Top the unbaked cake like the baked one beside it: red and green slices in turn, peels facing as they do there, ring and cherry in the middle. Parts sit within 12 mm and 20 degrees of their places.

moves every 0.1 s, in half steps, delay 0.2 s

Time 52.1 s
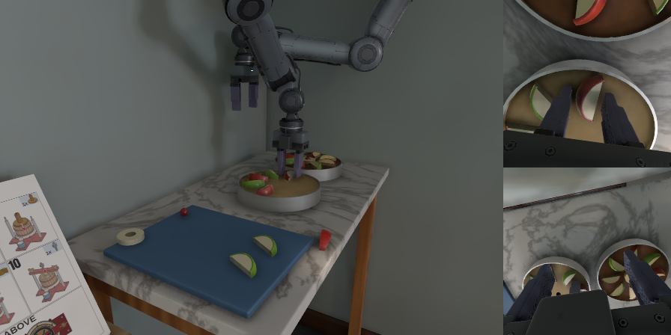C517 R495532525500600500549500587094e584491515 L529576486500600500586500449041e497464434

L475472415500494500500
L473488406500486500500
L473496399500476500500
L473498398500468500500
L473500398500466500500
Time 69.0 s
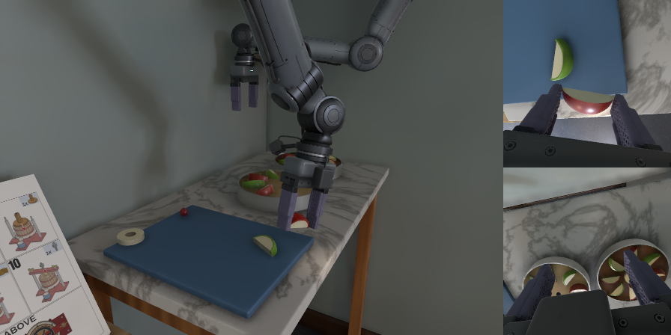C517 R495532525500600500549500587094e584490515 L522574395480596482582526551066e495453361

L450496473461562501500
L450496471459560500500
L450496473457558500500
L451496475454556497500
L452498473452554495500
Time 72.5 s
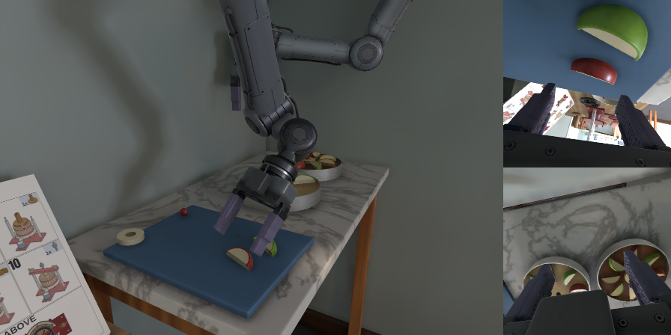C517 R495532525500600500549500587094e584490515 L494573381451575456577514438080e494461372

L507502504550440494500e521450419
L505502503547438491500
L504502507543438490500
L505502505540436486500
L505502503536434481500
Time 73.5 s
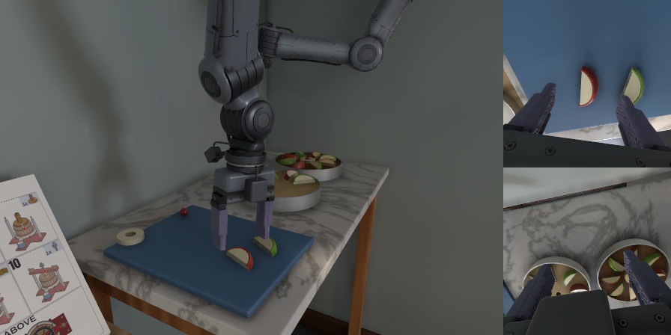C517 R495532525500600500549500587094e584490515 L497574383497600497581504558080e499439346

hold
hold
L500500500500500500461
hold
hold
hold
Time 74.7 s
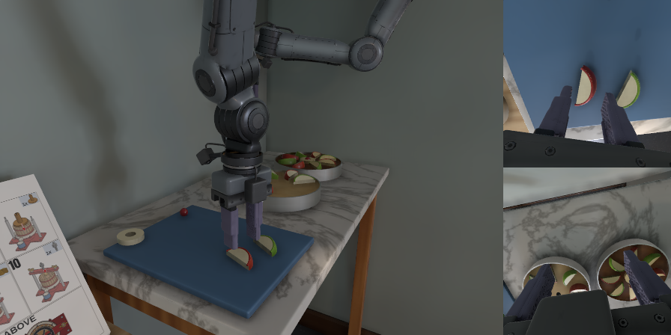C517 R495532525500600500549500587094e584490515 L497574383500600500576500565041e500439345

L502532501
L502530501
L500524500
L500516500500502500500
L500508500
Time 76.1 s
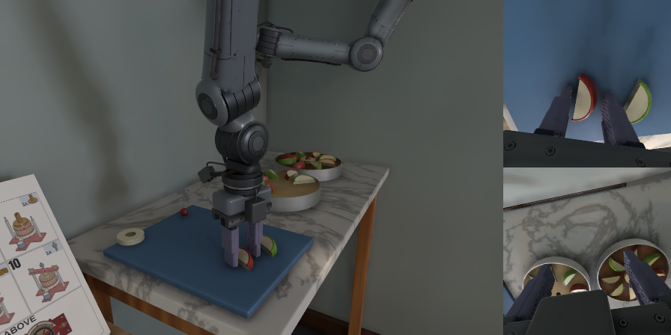C517 R495532525500600500549500587094e584490515 L497583383500600500577500564041e499445350

hold
L500500500500500500497
hold
L500500500500500500497
hold
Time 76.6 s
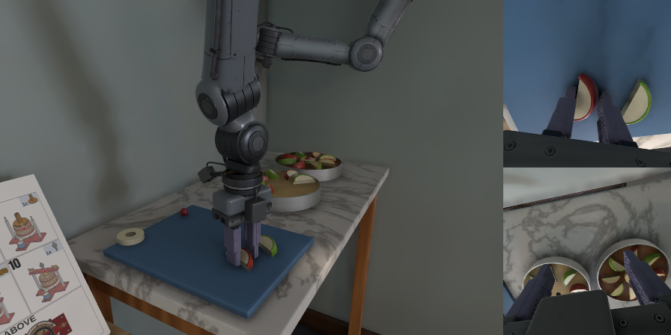C517 R495532525500600500549500587094e584490515 L497583383500600500577500564031e499445350

L500500500500500500497
hold
hold
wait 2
L500482500
L500462502
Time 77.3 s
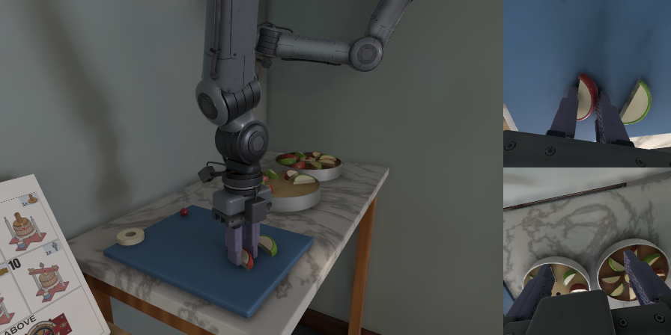C517 R495532525500600500549500587094e584490515 L497583383500600500577500564026e499445350

L505442511
L515432527500498500497
L528446557500496500496
L541468585500494498508e479510526
L547486600500492498500e470530546
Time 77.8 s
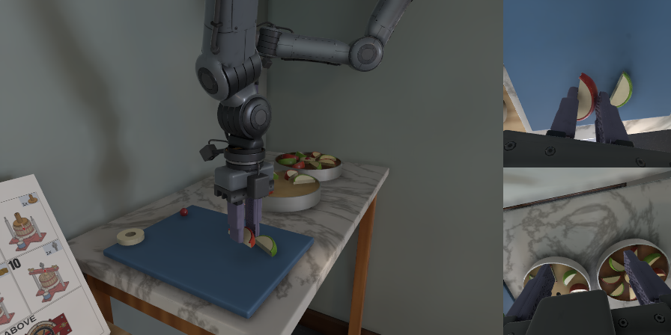C517 R495532525500600500549500587094e584490515 L499571386500600500576500565026e500438344

L547496600500490500500e473544556
L550502597500488500500e476552563
L551500599500486500500
L549500599500486500500
L547500600500488500500
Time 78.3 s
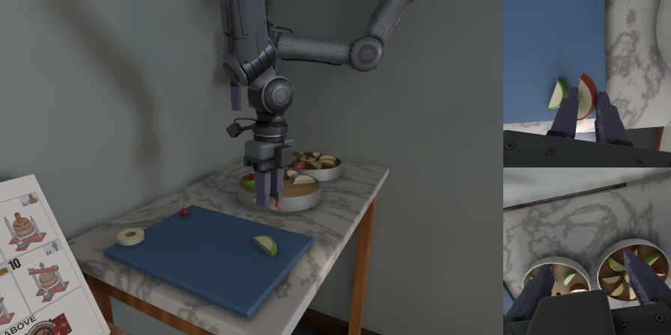C517 R495532525500600500549500587094e584490515 L511567412500600500570500571025e494446357

L547500600500488500500
L549500599500486500500
L549502599500486500500
L546504596500488500500e512546600
L541508583500488500500
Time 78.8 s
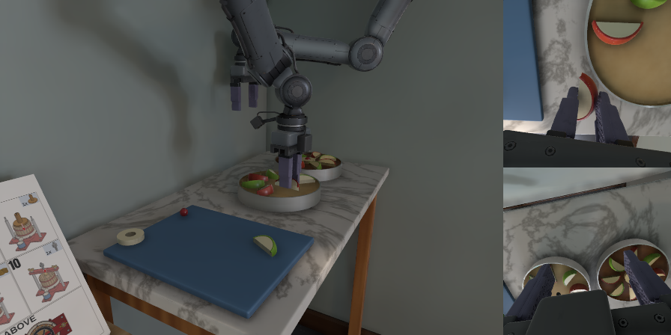C517 R495532525500600500549500587094e584490515 L525567440500600500561500579025e492462380

L533510566500486500500
L523510544500490500500
L513508528500494500500
L505504513
hold
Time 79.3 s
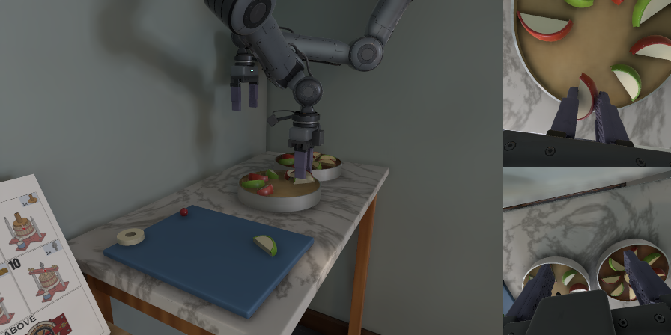C517 R495532525500600500549500587094e584490515 L535569460500600500551500586025e497472400

hold
hold
hold
L500512498
L500524498
L500528500
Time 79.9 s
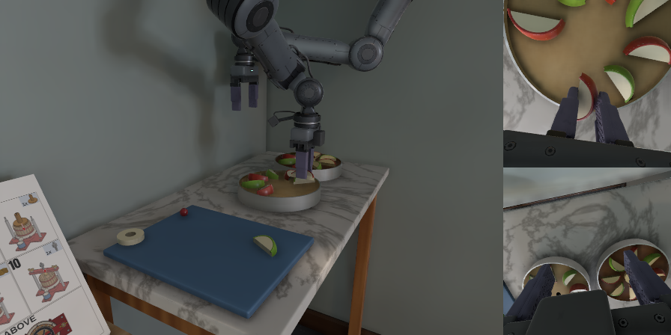C517 R495532525500600500549500587094e584490515 L536570462500600500550500586025e497473402

L500526500
L500522500
L500514500
L500506500
hold
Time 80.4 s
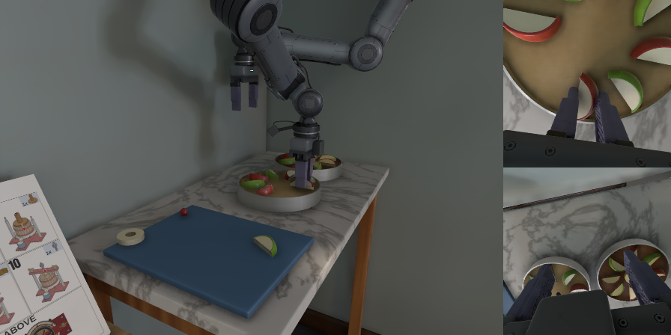C517 R495532525500600500549500587094e584490515 L536576462500600500550500586025e499475402

hold
hold
L500500500500500500515
hold
hold
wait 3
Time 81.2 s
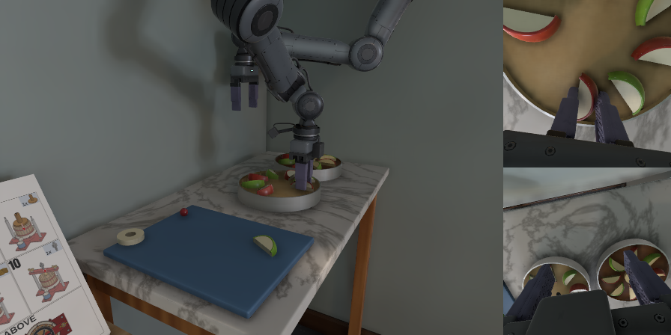C517 R495532525500600500549500587094e584490515 L536577462500600500550500586027e499475402

hold
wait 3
L500484500
L499466494
L487458470
L476460442
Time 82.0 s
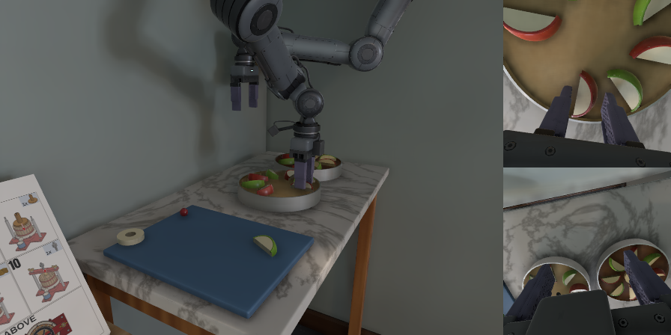C517 R495532525500600500549500587094e584490515 L536575462500600500550500586040e499475402

L468472421500504500500
L466488413500510500500
L466496412500514500500
L466500410500518500500
L466504410500522500500
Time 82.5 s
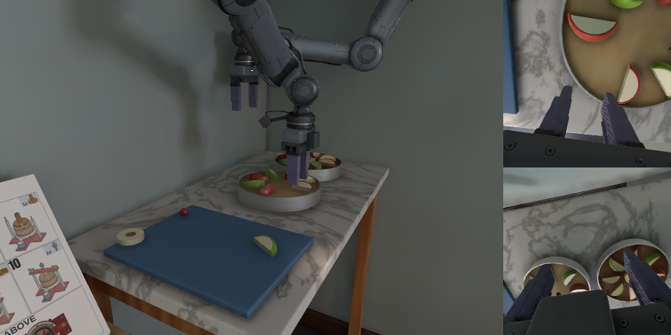C517 R495532525500600500549500587094e584490515 L528567443500600500555500584040e493466385

L466510412500522500500
L464514412500522500500
L464516412500522500500e506454441
L466518412500520500500
L465518416500520500500
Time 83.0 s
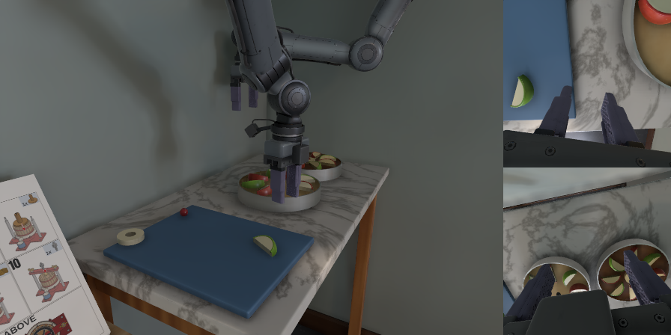C517 R495532525500600500549500587094e584490515 L519569418500600500570500571040e493454364

L470516421500522500500
L474514434500522500500
L483510455500516500500
L489506472500510500500
L494502485500506500500
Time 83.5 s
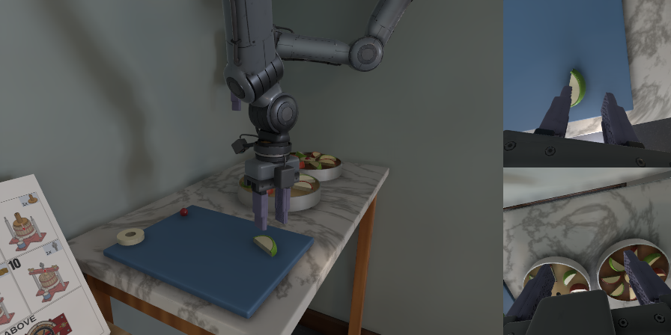C517 R495532525500600500549500587094e584491515 L510574397500600500583500556040e497444351

hold
hold
hold
L500514502
L500530502
L502534501
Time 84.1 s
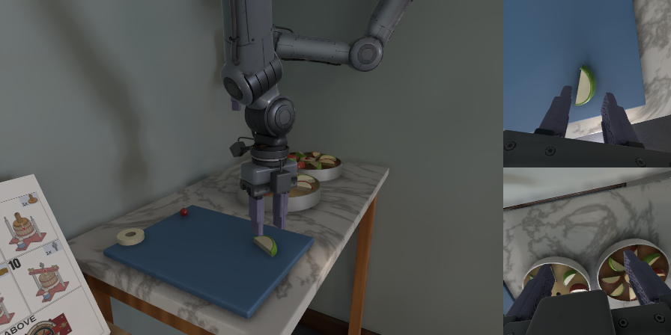C517 R495532525500600500549500587094e584491515 L509574394500600500585500553040e498443350

L500530498
L500524498
L500516500
hold
L500502500
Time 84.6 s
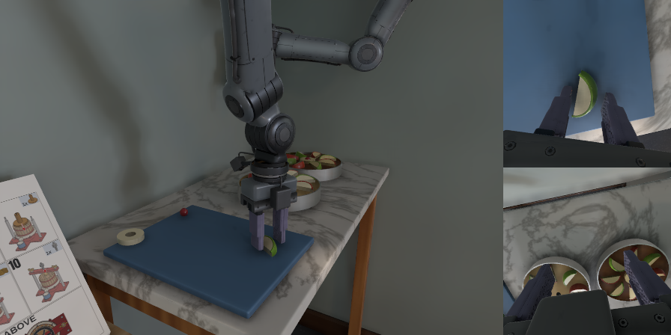C517 R495532525500600500549500587094e584490515 L509582394500600500585500553040e497448354

hold
hold
L500500500500500500497
L500500500500500500496
hold
hold
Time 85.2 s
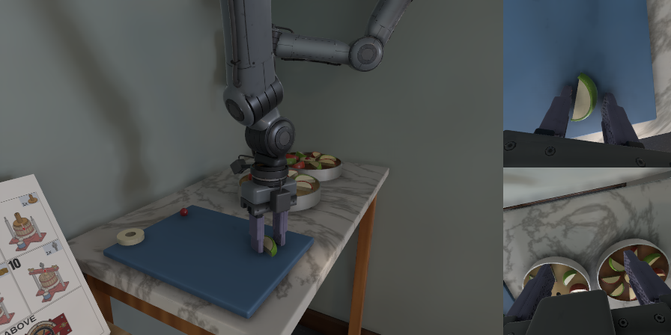C517 R495532525500600500549500587094e584491515 L509583395500600500585500553040e497449354

L500500500500500500497
hold
L500498500500500500497
hold
L500500498500500500497
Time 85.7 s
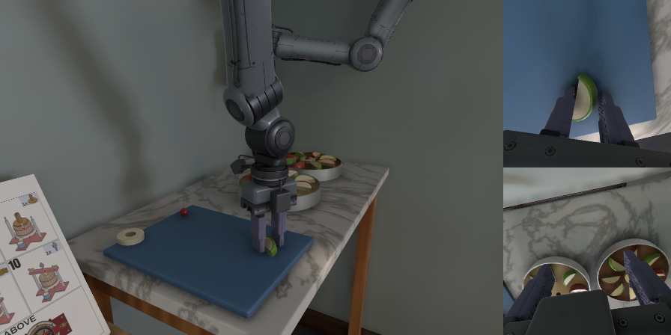C517 R495532525500600500549500587094e584491515 L509583395500600500585500553030e497449354

hold
L500500500500500500497
hold
hold
hold
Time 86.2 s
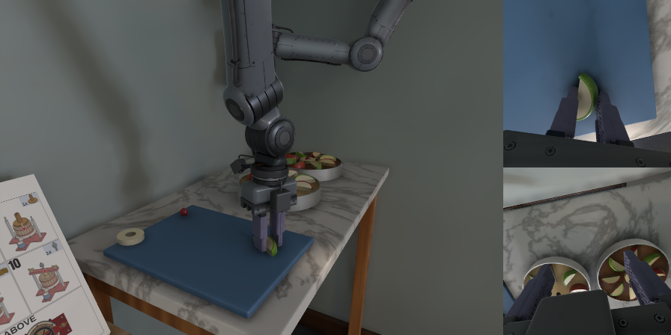C517 R495532525500600500549500587094e584490515 L509583395500600500585500553026e497449354

L500484500
L500464502
L503442512
L507430529
L517446560500504500500e483490514
L523468587500508500500
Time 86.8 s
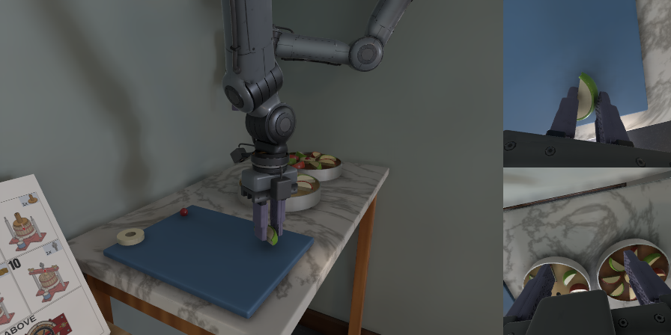C517 R495532525500600500549500587094e584491515 L510575396500600500585500553026e498444351

L527486602500512500500
L529496602500514498500
L529500602500514498500
L527500602500514500500
L527502602500516500500
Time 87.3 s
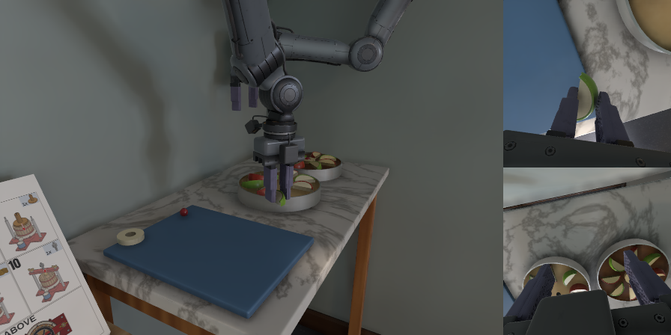C517 R495532525500600500549500587094e584491515 L516567418500600500589500545026e491449363

L526506599498516500500
L523508587500516500500e496532594
L521510569500514500500e500522576
L513510546500510500500
L510508531500508500500
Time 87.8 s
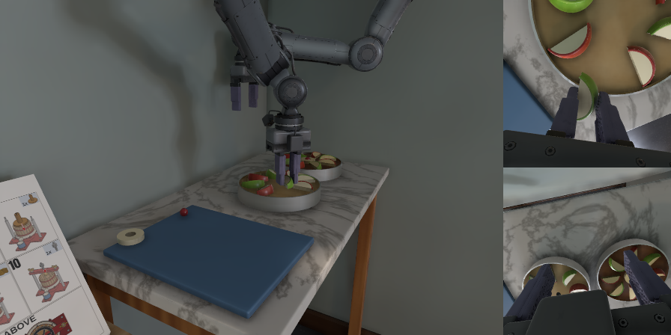C517 R495532525500600500549500587094e584491515 L523568445500600500595500532026e488461389

L503504514
hold
hold
hold
hold
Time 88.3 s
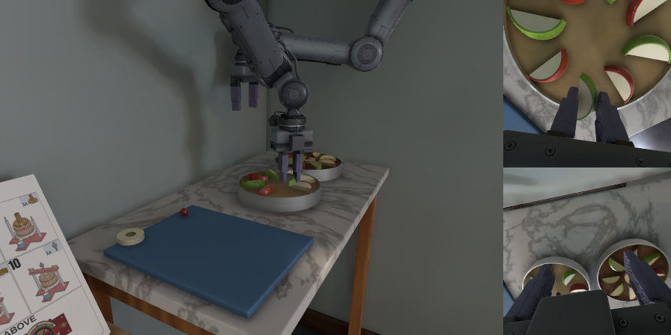C517 R495532525500600500549500587094e584490515 L525570453500600500597500526026e489463397

L498512500
L498524500
L500528500
L500526498
L502520500
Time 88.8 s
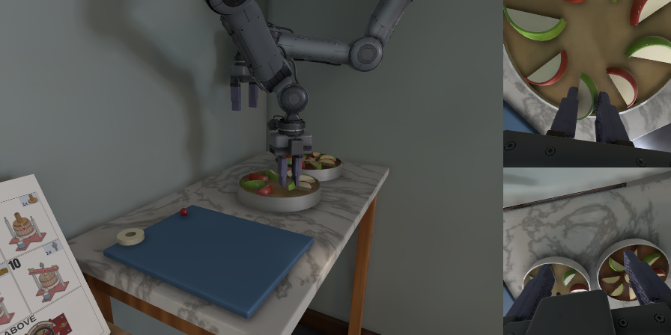C517 R495532525500600500549500587094e584491515 L525573453500600500597500526026e490464397

L502514500
L500508500
hold
hold
L498500500500500500515
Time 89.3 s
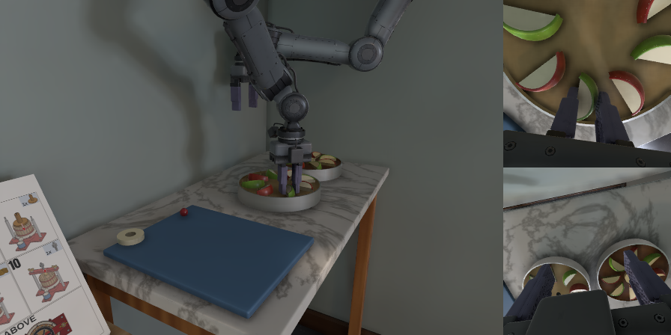C517 R495532525500600500549500587094e584490515 L525577453500600500597500526026e491466398

hold
hold
L500500500
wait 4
L500482500
L495464497
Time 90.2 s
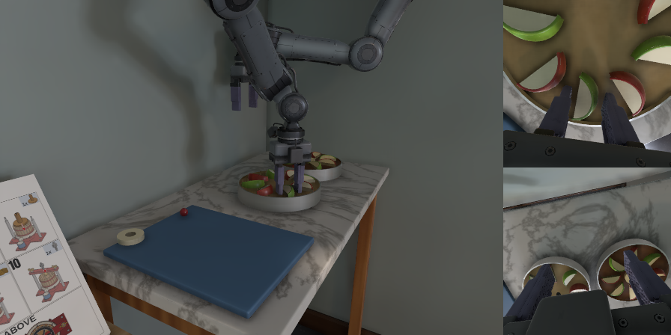C517 R495532525500600500549500587094e584491515 L525577453500600500597500526041e491466398

L471458482
L447462468
L426474456
L416488451
L413494447
